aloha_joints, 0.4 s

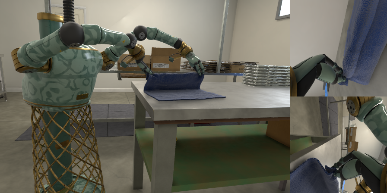R joints 113 -5 85 79 -44 -33 -83, 330 222 893, 44 54 -72, -74 67 6, 0, tips 10 35 104, 23 41 105, 3 40 104. L joints 135 15 -52 66 -99 58 49, 500 436 895, 40 41 -82, -76 65 -5, 0, tips 12 -29 106, 19 -41 105, 4 -41 106. Torso joints 500. Camera 785 -483 969, -54 81 -22, 82 56 4
[2.357, 0.270, -0.905, 1.156, -1.731, 1.013, 0.851, 0.00, 0.012, -0.029, 0.106, 0.019, -0.041, 0.105, 0.004, -0.041, 0.106, 1.971, -0.089, 1.480, 1.377, -0.766, -0.575, -1.442, 0.00, 0.010, 0.035, 0.104, 0.023, 0.041, 0.105, 0.003, 0.040, 0.104, 0.500]

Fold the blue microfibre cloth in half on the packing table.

[2.220, 0.204, -0.832, 1.046, -1.678, 0.923, 0.956, 0.00, 0.014, -0.052, 0.097, 0.016, -0.030, 0.100, 0.004, -0.035, 0.102, 1.828, 0.006, 1.527, 1.319, -0.807, -0.691, -1.589, 0.00, 0.015, 0.052, 0.097, 0.017, 0.030, 0.100, 0.004, 0.035, 0.102, 0.501]
